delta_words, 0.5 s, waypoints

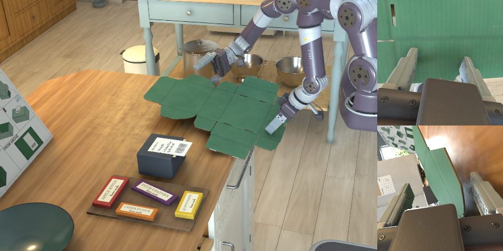R -1 923 1896, -75 31 -58, 21 95 23, 94. L 241 980 1631, -49 82 30, 52 -1 86, 70. Base. Camera 983, -3 51 86, 100 5 0

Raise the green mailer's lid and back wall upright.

R left 26 down 2 near 20 tipaway 0 L left 70 up 49 away 37 tipaway 0 B500500500
